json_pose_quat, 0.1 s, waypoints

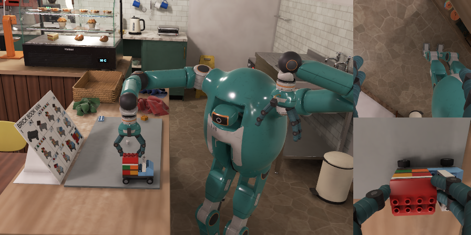R 528 -186 122, -5 -2 -100, -76 65 3, 55, tips 0 -36 145, 12 33 146, -12 38 146. L 285 319 340, 0 0 -100, 0 -100 0, 126, tips 0 75 145, 12 -74 147, -12 -74 147. Base. Camera 1292 769 807, -68 -62 -39, -69 72 5
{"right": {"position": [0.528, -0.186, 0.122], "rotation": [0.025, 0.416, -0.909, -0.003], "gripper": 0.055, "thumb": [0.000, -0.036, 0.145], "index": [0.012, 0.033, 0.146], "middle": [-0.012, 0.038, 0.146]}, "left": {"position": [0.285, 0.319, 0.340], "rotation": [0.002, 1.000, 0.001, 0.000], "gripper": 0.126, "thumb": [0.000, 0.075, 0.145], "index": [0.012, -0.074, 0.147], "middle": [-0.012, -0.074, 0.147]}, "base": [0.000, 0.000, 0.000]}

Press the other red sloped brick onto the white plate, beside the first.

{"right": {"position": [0.528, -0.186, 0.110], "rotation": [0.027, 0.415, -0.909, -0.001], "gripper": 0.040, "thumb": [0.000, -0.008, 0.136], "index": [0.012, 0.014, 0.141], "middle": [-0.012, 0.012, 0.140]}, "left": {"rotation": [-0.002, 1.000, 0.001, -0.001]}}
